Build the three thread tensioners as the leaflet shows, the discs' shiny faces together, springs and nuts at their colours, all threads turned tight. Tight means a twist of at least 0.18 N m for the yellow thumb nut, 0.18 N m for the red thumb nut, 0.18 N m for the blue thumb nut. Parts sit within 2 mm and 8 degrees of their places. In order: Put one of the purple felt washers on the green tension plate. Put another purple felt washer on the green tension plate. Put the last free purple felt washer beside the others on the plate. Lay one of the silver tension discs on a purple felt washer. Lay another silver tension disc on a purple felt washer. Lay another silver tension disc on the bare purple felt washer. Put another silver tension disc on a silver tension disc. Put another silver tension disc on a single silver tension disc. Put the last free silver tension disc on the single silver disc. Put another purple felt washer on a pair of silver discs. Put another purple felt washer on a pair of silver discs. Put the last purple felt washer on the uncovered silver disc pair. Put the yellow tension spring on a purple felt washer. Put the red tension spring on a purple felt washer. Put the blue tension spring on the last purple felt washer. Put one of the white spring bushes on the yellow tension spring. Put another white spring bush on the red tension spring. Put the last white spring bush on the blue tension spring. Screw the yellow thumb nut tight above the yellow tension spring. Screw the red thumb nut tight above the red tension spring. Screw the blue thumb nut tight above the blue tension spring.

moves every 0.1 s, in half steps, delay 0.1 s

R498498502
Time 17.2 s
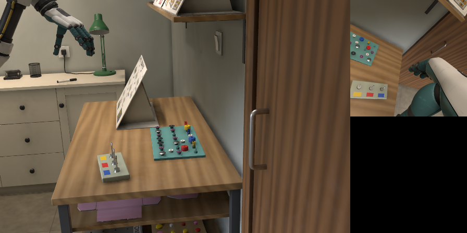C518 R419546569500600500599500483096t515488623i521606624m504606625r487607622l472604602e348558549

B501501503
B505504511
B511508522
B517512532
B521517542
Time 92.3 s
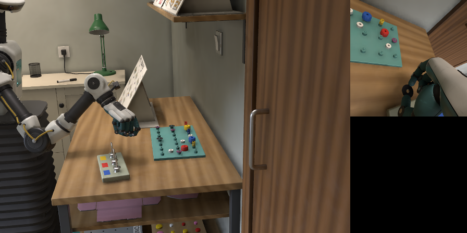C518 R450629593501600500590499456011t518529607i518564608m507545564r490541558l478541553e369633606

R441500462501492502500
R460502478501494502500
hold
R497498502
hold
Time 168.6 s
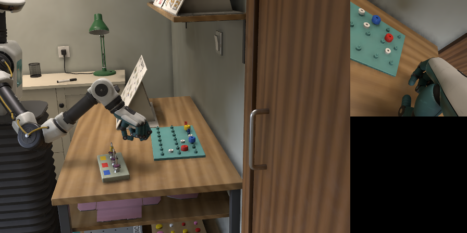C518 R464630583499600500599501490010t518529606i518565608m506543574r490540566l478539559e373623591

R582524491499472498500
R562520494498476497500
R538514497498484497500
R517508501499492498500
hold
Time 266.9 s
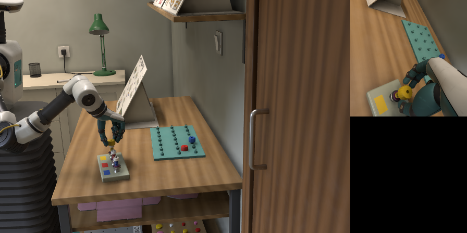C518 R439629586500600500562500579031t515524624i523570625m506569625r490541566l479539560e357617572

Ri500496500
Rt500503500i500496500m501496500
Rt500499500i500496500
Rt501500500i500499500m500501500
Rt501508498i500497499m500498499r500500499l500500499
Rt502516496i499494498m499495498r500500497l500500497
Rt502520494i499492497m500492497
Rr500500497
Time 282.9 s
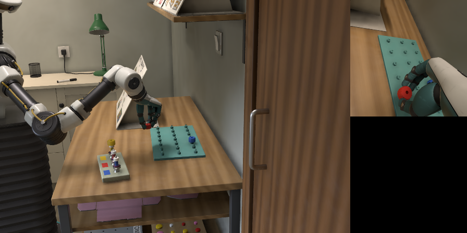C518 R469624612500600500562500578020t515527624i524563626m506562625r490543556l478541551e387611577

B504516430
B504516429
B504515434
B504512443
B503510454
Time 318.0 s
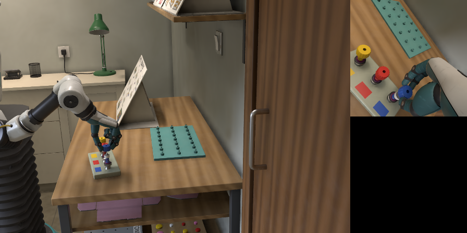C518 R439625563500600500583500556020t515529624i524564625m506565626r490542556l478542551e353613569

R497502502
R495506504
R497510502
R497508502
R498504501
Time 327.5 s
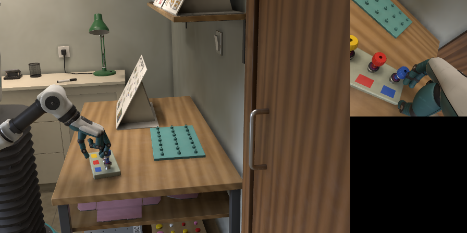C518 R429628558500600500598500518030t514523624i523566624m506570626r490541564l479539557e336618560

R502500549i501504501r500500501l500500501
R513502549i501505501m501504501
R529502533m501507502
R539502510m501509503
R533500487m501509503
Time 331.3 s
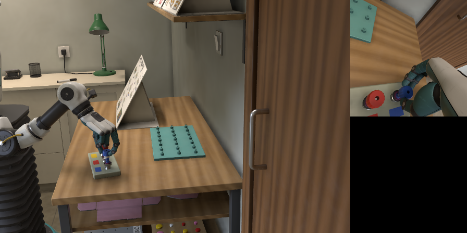C518 R439629564500600501591500459020t512530624i524563625m507566626r490541557l478541552e352626586

Rt508520494
Rt509520494i498491497r500501499
Rt507515496i499493498m499490496
R497494500t502505499i499498499m500496499
Rt500499500i500501500m500501500r500499501
Rt500497500i500503500m500503500
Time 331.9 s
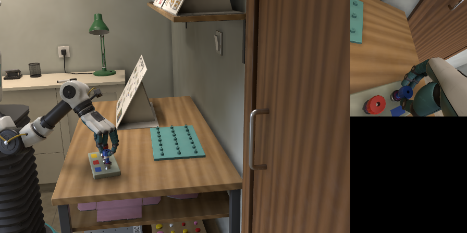C518 R439629564500600500587500451021t512529624i524563625m507566626r490543556l478542551e353626588

R497494500500494500500t500495500i500505500m500505500
R497496500500456500500t502494500i499507500m500505499r500499504l500498504
R497496500500416500500t503496500i499507500m500503499l500499503
R497496500499394498500i499503500m499500499l501498506
R498498501502390499500r500499505l500500503
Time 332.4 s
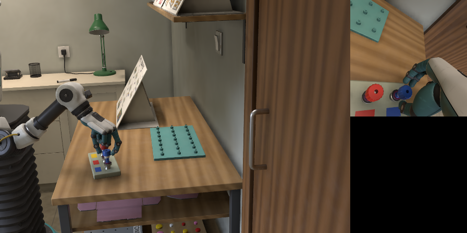C518 R438628563499600500599501488034t513523624i524572625m507572625r490541560l478540554e350625580

R500496503502390499500t501500500l500500503
R500494503502398499500i500499500r500500504l500500502
R498494504503434498500r500500502
R497494502503472498500
Rr500500501l501500501
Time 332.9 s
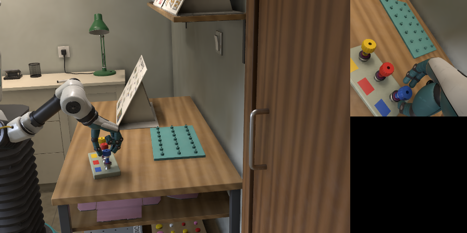C518 R439629563500600500578500563033t515523624i523571625m506571625r490540565l478540558e353613570

hold
hold
Rl500499501
hold
R500498503
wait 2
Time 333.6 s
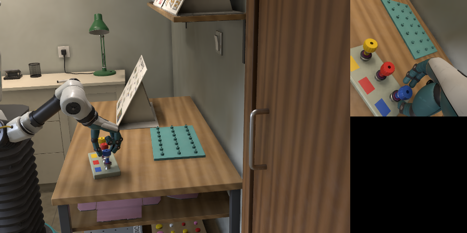C518 R439629563500600501577500564033t515523624i523571625m506571625r490540566l478539560e353613569

hold
Rt500504500i500495500m500496500
hold
Rt500504500i500495500m500496500
Rt500504500i500495500m500496500
Rt500501500i500495500m500496500
Rt500499500i500497500m500496500
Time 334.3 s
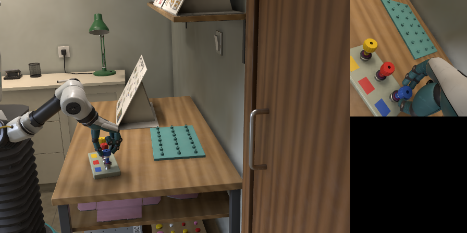C518 R439629563500600501577500564024t515526624i523565626m506566625r490540566l478539560e353613569

Rt500501500m500501500
Rt501508498i500496498m500498499r500500499l500500499
Rt502517496i499492498m500495498r500500497l501500497
Rt502521494i499490497m500491497
R497496502500516500500i498490497r500500497l501501497
R497496502498546501500t502517495r500500497l501501497
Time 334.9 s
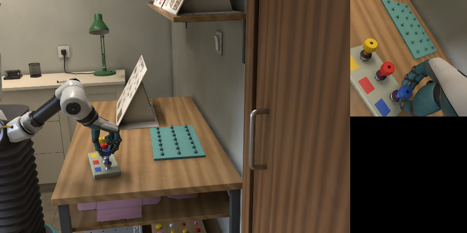C518 R439629563500600501578500563020t515529624i524563626m506564625r490540563l479539557e353613569

R497496502498570501500t502513497i498492498m500494498
R498496501499582498500t505515496i498491498m500492497r500500497l500500498
R498496501499582498500t507518495i498491497m499490496r500500497l500500498
R498496501500582500500t509520494i498490497m499489496l500500498
R498496501498584501500r500501497l500501498
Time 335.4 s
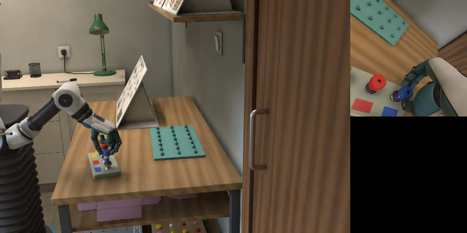C518 R439629564500600501600500503019t510529624i524562625m506565625r490540559l479540554e348622573

R497496500498584501500t511519494
R497496500498568501500t512519494l500501499
R497496500498538501500
Rt514519494m499488495r499501499l500501499
hold
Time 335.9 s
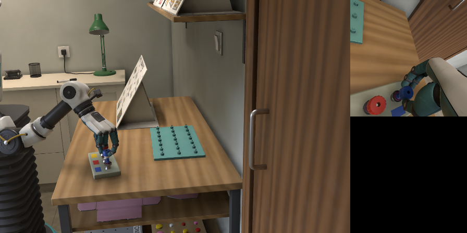C518 R439629564500600501587500451018t508530623i524561625m506565625r490541557l478541552e353626588

Rt516519494r500502499
Rt509511498i498495499m500493498r500501500
R496494501t501501500i500499500m500499500r500499500
Rt499498500i500502500m500502500
R496494498t500496500i500504500m500504500
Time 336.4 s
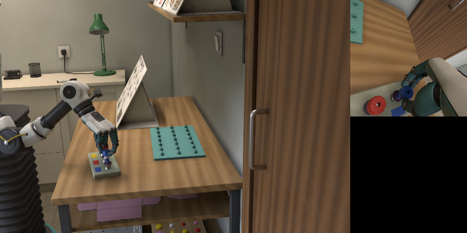C518 R439629564500600500587500451020t509529624i525562626m506566626r490541556l478542551e353626588

R496486498t502491500i500511499m500508499r500500502l500499501
R497472500t504480500i501522499m500519499r500501504l501498505
R496456505499494498500t505484501i498522499m500515500r500500505l500499503
R489446511500482500500i498513500l501499506
R478444517500472500500t503497500i498502500m500502500r500498504
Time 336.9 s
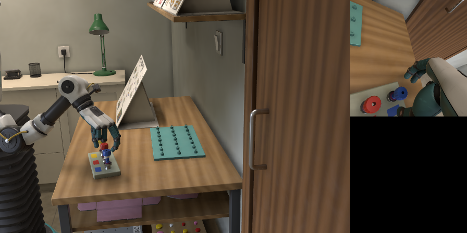C518 R438623564500600500588500453059t513511624i525585625m506584625r490541561l478540555e355625588

R464450523500466500500
R457456529500462500500r500499503l500500502
R450462534500460500500
R449470535500460500500
R449478535501462502500r500501501
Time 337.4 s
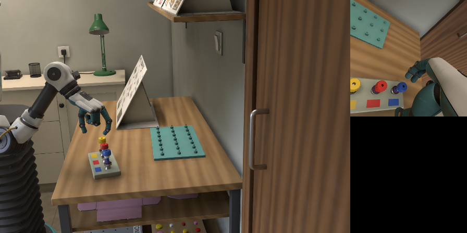C518 R428612570500600499599499484060t515510624i523585625m506585625r490539565l478540559e352622579

R457484529501466502500r500501501
R469490522503472500500
R481492515503482500500l500499500
R492496509
R496498505500498500500
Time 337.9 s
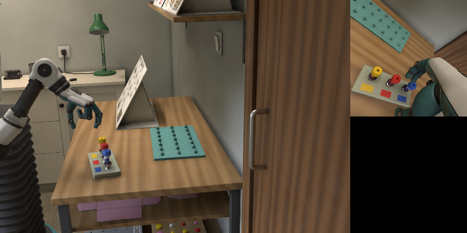C518 R420609576500600500600500508060t515510624i523585625m506585625r490540566l478539559e343620566

hold
R498496501
hold
hold
hold
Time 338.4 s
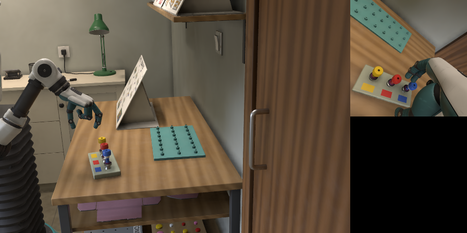C518 R420609576500600500600500509060t515510624i523585625m506585625r490540566l478539559e342620566

hold
hold
hold
hold
hold
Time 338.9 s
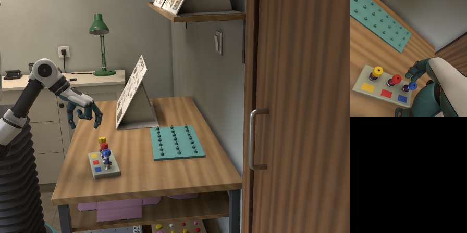C518 R420609576500600500600500509060t515510624i523585625m506585625r490540566l478539559e342620566

done
